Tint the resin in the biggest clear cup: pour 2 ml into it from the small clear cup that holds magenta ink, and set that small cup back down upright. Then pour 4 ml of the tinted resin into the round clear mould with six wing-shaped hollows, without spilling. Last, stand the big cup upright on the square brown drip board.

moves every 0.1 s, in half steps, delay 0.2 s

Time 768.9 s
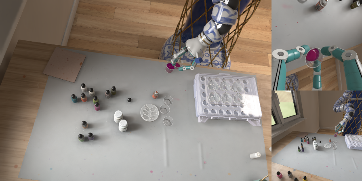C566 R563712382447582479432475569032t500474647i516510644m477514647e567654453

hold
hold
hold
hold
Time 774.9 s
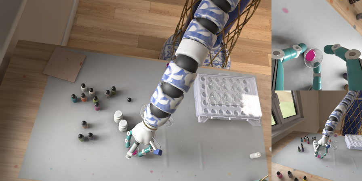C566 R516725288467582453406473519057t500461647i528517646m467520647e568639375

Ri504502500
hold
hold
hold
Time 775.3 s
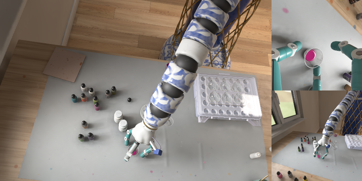C566 R516725288467582453406473519069t500457646i536521647m463522647e568639375

R503490503e502490496
R503474503e502476496
R504456502e500464500
R503438500e500452503
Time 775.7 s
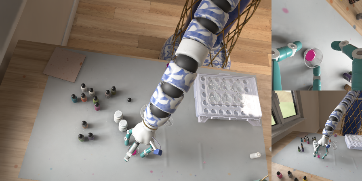C566 R516724288467582453406473519069t500457646i537521646m463522647e568639375

R503440500e498452501
R503444500e499452498
R501450502e499450496
R501450502e501448494
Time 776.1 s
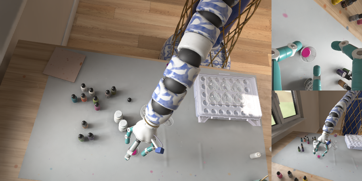C566 R516716288467582453406473519069t500457646i537521646m463522647e568632376

R501450502e501448494
R503456500e502450490
Re503458487
hold
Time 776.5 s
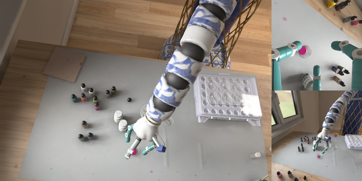C566 R516708288467582453406473519069t500457646i537521646m463522647e568624376

hold
hold
hold
hold
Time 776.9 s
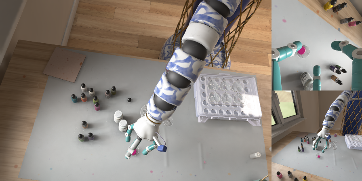C566 R516707288467582453406473519069t500457646i537521646m463522647e569621375

R503496503
R506498513
R514498530e507512533
R520496543e508518553
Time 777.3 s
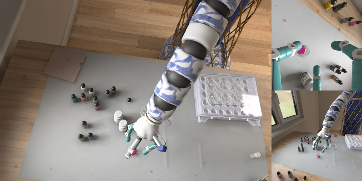C566 R516707288467582453406473519069t500457646i537521646m463522647e569621375

R521490545e500522565
R520494546e486530568
R519494542e481528568
R519498542e475530567
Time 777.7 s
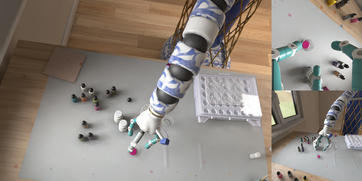C566 R519706295467582453406473519069t500457646i537521646m463522647e568625385

R520498540e473528564
R522498539
R521496547500498500500
R527500558500496500500
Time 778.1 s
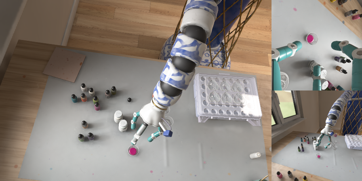C566 R522706301466582453406472519069t500457646i537521646m463522647e565629396

R531496565
R533500577500496500500
R538498583499494498500
R541498593500492500500
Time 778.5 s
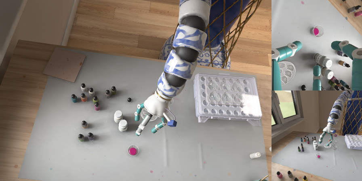C566 R526706311467581452406472518070t500457646i537521646m463522647e560633408

R546500605502492499500e457504611
R551502618502490499500e458500618
R558504626502490499500e463496624
R560502629502488499500e470494626
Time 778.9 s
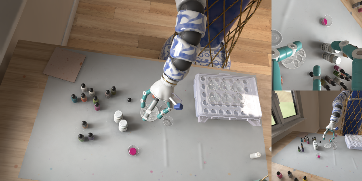C566 R533706326468581451405471514070t500457646i537521646m463522647e553634426

R560504632502488499500e477492626
R560504632502488499500e484492622
R560504632502488499500e489488621
R558508633502490499500e495488619
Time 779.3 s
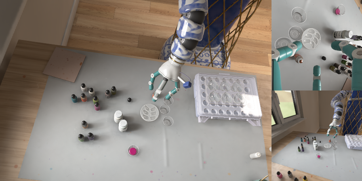C566 R542706347471581449405470508070t500457646i537521646m463522647e549633446

R557510632502490499500e510500624
R559510631502492499500e533520634
R555508626502492499500e550532638
R555506623e553524633
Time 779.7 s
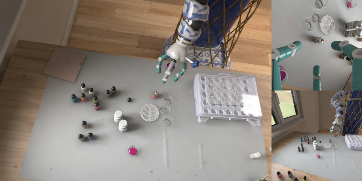C566 R551708368473581449405470502070t500457646i537521646m463522647e551633466

R550506614e544510616
R542504595e534498594
R530506571
R519502539
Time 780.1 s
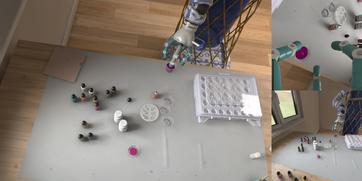C566 R560709387475582448404471500070t500457646i537521646m463522647e558636485

hold
hold
hold
hold
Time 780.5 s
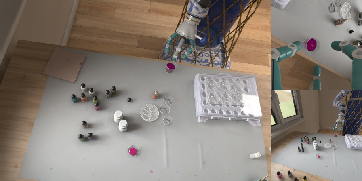C566 R562709392475582448404471500070t500457646i537521646m463522647e560636490

R501500502
hold
R500502500
hold
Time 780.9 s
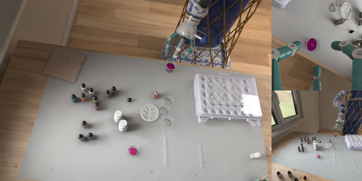C566 R562709392475582448404471500070t500457646i537521646m463522647e560636490

hold
hold
R501510494
R497522487
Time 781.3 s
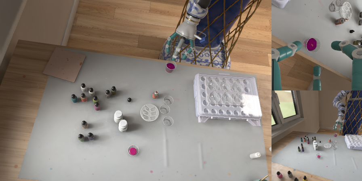C566 R562710392475582448404471500070t500457646i537521646m463522647e560636490

R492534478
R490542472
R487546469
R487546469e493528467
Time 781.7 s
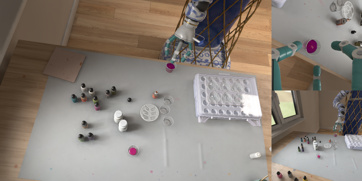C566 R560714389475582448404471500070t500457646i537521646m463522647e560640487

R491538471e494522471
R495530478
R495520488
hold
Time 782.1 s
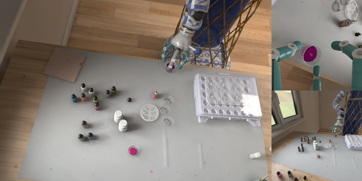C566 R558721384475582448404471500070t500457646i537521646m463522647e560644483

hold
hold
Rt500506500i495497500m505496499
Rt500512500i490494500m511493499
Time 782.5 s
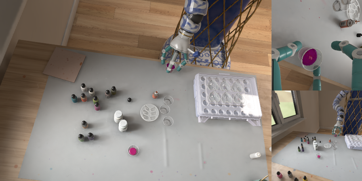C566 R558722384475582448404471500070t500457646i537521646m463522647e560645482

Rt500512500i490494500m511494500
Rt500512500i490494500m510494500
Rt500502499i497499499m502499499
Rt500502499i497498499m504496498
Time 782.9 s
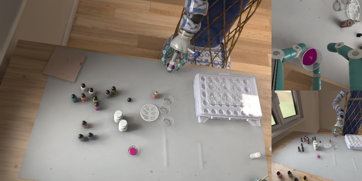C566 R558722384475582448404471500046t500469647i526515647m472517647e560645482

hold
R503498500t500507499i495497499m507494498
Ri496498499
Rm506494498
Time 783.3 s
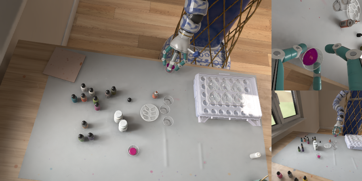C566 R558722384475582448404471500044t500468647i524513646m473517646e560645482

hold
hold
hold
hold
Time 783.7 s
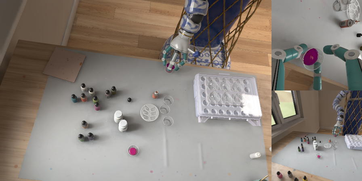C566 R558722384475582448404471500041t500469647i521512645m474517646e560645482

R502498499m504492498
hold
hold
R503498500
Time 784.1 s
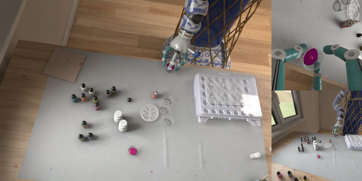C566 R558722384475582448404471500041t500469647i521512645m473517646e560645482

hold
hold
R502486499
R500470497
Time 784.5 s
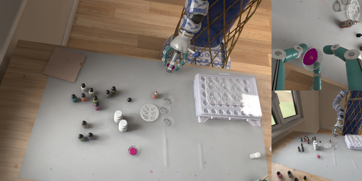C566 R558722384475582448404471500042t500469647i521512645m473517646e560645482

R501448494500502500500
R498432488500506500500
R491424471500514500500e497470471
R486424449500524500500e507484445
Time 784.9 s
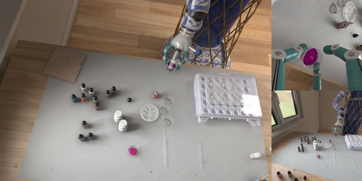C566 R558716383475582448404471501042t500469647i521512645m473517646e559642481

R482440424500532500500e517504413
R476460408500540500500e530522389
R474478400500544500500e539530374
R474492402501546502500e544530368
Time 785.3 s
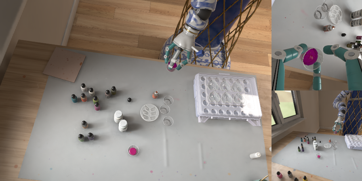C566 R555705373468582453405472515042t500469647i521512645m473517646e561641470

R476496403500546500500e545526366
R479496406499544498500e545518369
R479496409498544491500e539510377
R480496413494540484500e530504389
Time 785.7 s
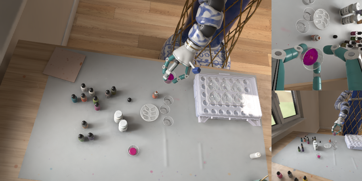C566 R549705357457582462412472538042t500469647i521512645m473516646e568645449

R478496417491538479500e519500401
R476500421487534475500
R475502420484532472500
R473512424483528470500
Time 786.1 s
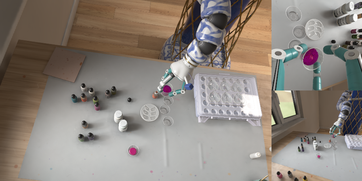C566 R546704344459585468420483557042t500469647i521512645m473516646e572646432

R475518422481520471500
R478526430481514474500
R481528443486508480500
R489522455489504486500
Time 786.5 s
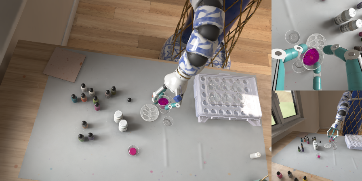C566 R541708331468588466427500568042t500469647i521512645m473516646e571646422

R495518475
hold
hold
hold
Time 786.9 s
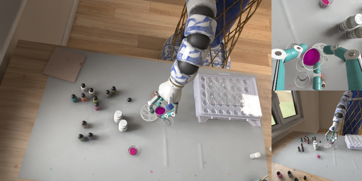C566 R540711325473589462429508570042t500469647i521512645m473516646e570646418

hold
hold
hold
hold
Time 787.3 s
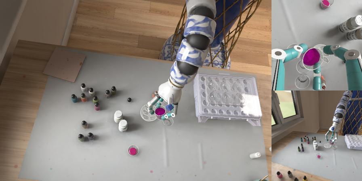C566 R540711325473588462429508570042t500469647i521512645m473516646e570646418

R501498502
hold
hold
hold
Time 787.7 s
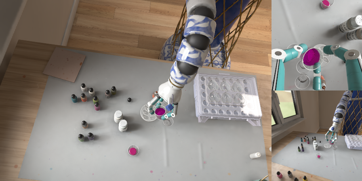C566 R540711325473588462429508570042t500469647i521512645m473516646e570646418

hold
hold
hold
hold
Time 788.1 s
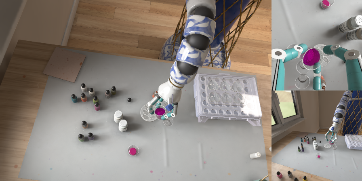C566 R540711325473588462429508570042t500469647i521512645m473516646e570646418

hold
hold
hold
hold
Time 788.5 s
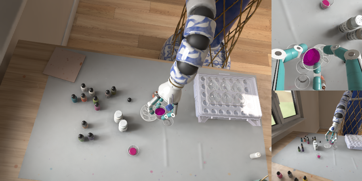C566 R540711325473588462429508570042t500469647i521512645m473516646e570646418

hold
hold
hold
hold
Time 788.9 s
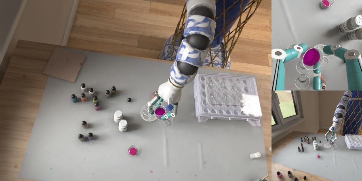C566 R540711325473588462429508570042t500469647i521512645m473516646e570646418

hold
hold
hold
hold
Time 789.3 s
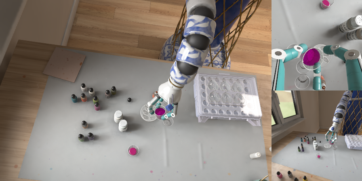C566 R540711325473588462429508570042t500469647i521512645m473516646e570646418

hold
hold
hold
hold
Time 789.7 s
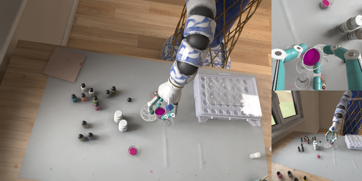C566 R540711325473588462429508570042t500469647i521512645m473516646e570646418

hold
hold
hold
hold
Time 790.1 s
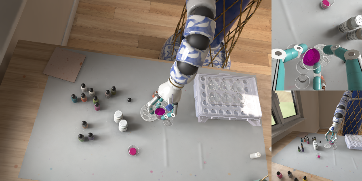C566 R540711325473588462429508570042t500469647i521512645m473516646e570646418

R501498502496500495500
R500500503491500489500
R498500504488500482500
R499502506485500479500
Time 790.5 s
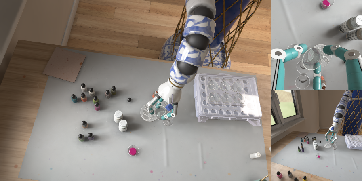C566 R540711325475588461429511569042t500469647i521512645m473516646e569646418

R499502506482498476500
R499502506481498474500e468510537
R498504504480498473500m507495498
R497504505481500474500
